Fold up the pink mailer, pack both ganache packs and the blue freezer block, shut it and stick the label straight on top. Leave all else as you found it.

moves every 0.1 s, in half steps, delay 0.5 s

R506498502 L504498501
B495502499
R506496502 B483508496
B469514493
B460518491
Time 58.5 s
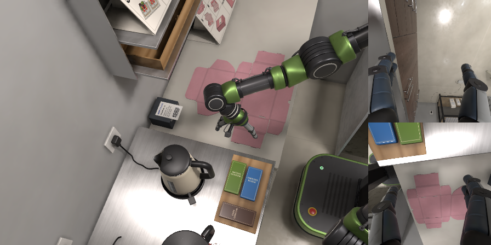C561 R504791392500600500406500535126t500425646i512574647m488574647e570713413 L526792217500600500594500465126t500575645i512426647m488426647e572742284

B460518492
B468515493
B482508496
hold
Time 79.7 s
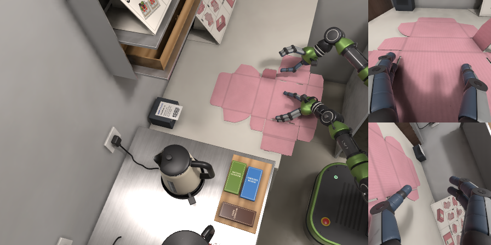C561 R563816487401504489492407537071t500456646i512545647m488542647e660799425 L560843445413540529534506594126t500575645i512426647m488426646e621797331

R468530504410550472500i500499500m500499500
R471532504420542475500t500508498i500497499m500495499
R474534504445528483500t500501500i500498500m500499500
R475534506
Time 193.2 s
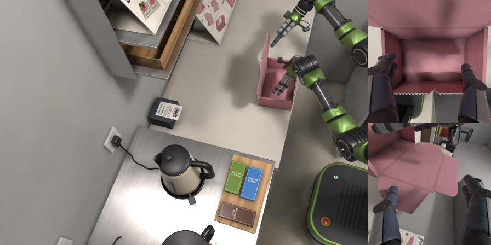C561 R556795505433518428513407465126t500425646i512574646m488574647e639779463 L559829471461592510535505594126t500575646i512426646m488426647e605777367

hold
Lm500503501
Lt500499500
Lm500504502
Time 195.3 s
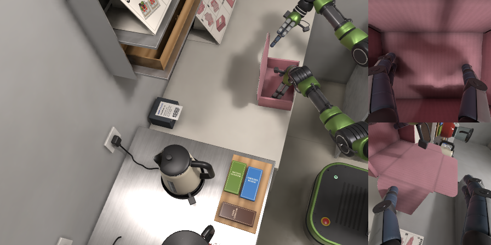C561 R556795505433518428513407465126t500425646i512574646m488574647e639778464 L557843471461591511535504594126t500577645i512426646m488426647e604775369

L477516445502506499500m500500501
L481516454t500497502m500499500
L487516465m500498500
L491520474502502499500t500496502m500498499
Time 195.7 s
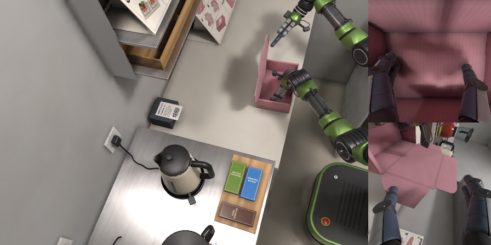C561 R556795505433518428513407465126t500425646i512574646m488574647e639778464 L554843466460591511536505593126t500576645i512426646m488431648e603779364

L496526481m500498499
L499526486
L501526487t500494502
hold
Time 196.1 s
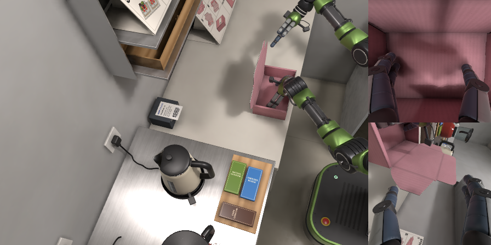C561 R556795505433518428513407465126t500425646i512574646m488574647e639778464 L550843457460591512539505592126t500576645i512426646m488430648e603784357

Lt500493502m500501500
Lt500493503
hold
R475500506500496500500 Lt500492504m500501501
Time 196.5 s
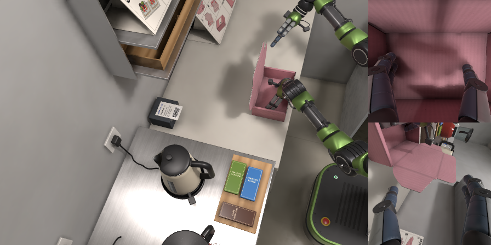C561 R557795505433518428513407465126t500425646i512574646m488574647e639778464 L549843456460591513540504592126t500577645i512426646m488426647e603784356

R440500516500490500500
R423500507500488500500
R427500481500490500500 Lm500502501
R447500457500494500500 Lt500492503
R467498448 Lt500492503
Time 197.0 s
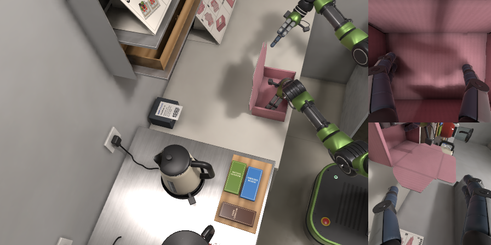C561 R556795505433518428513407465126t500425646i512574646m488574647e639778464 L549843456460591514540504592126t500577645i512426646m488426646e603784356

R507498455
R549498469 Lt500491503
R570498474500502500500 Lm500503502
R566498469500502500500
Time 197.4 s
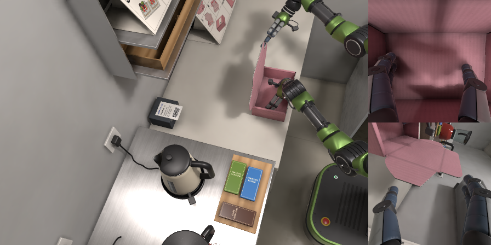C561 R544795505438517424516407466126t500425646i512574646m488574647e630770470 L549843457461591514540503592126t500576645i512426646m488425646e603784356

R549498459500502500500
R535498452500502500500 Lt500491504m500504502
R524498448t500501500
R516498447499502498500
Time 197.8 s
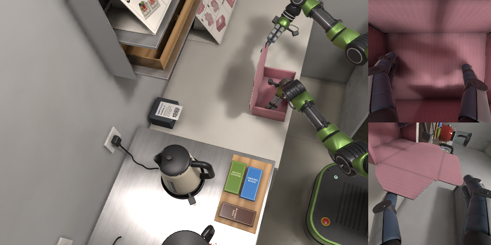C561 R548795497438517424516407466126t500425646i512574646m488574647e634777462 L549843457461591514540503592126t500576645i512426646m488425646e603784356

R507498445497502502500t500503501
R500500446496500505500t500505502 Lm500506502
R492502449494498509500
R483502453494498509500t500506502 Lm500507502
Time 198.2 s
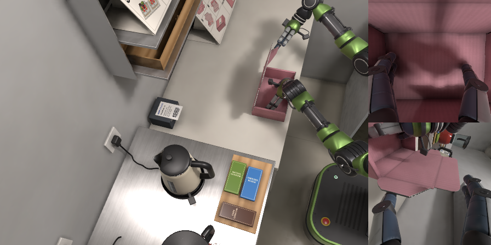C561 R556795490436518425515408465126t500422645i512574646m488574647e640785454 L549843457461591514540503592126t500575645i512426646m488425647e603784356

R472502458494498512500t500506502 Lt500491503m500508502
R462502465494498512500t500505502
R453502477494500512500 Lm500509503
R448504486494500512500
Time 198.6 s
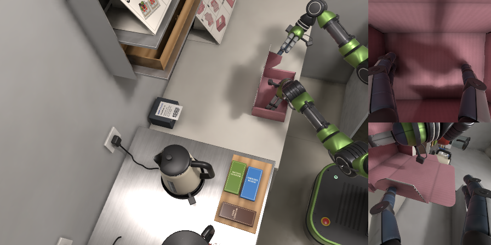C561 R557795482435517426517408465126t500422644i512574646m488574647e643789449 L549843456461591514540503592126t500575646i512426646m488424646e603785355

R458502493 Lm500510504
Rt500500501 Lm500511504
R492500499
Rt500499500 Lm500512505
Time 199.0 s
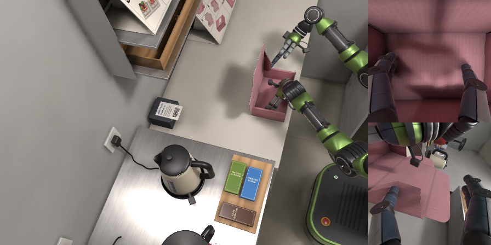C561 R551795475435509425524408468126t500427646i512574646m488574647e643790445 L549843456461591515540503592126t500575645i512426646m488423645e603785355

hold
Rt500498499 Lm500513505
Lm500513505
Rt500497498 Lm500514505
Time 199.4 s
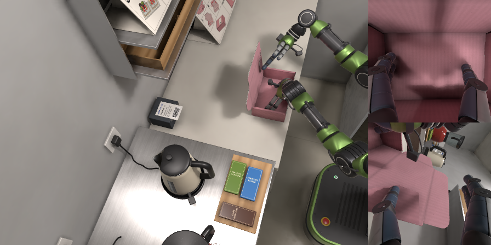C561 R546795475435506424527409470126t500428647i512574646m488574647e641789445 L549843456461591515540503592126t500575645i512426646m488423645e603785355

R518498501502500496500t500496498
R546496506504500492500 Lm500514505
R561496520505500486500 Lm500515505
R556496536505500484500t500498499
R536496556507500485500 Lm500516505
R517496564506498488500t500501500
